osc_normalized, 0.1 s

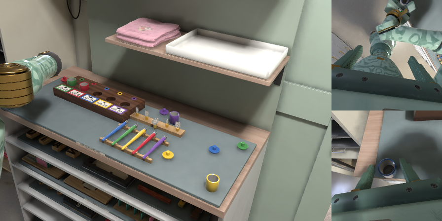R 521 -56 914, 69 -29 -66, -39 -92 0, 60. L 349 -1 1213, 0 0 -100, 0 -100 0, 110. Base. Camera -735 -529 1609, 84 -13 -52, -12 -99 5

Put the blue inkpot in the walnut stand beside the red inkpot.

[0.006, 0.000, -0.003, 0.000, 0.000, 0.000, -0.09, 0.000, 0.000, 0.000, 0.000, 0.000, 0.000, -1.00, 0.000, 0.000, 0.000]
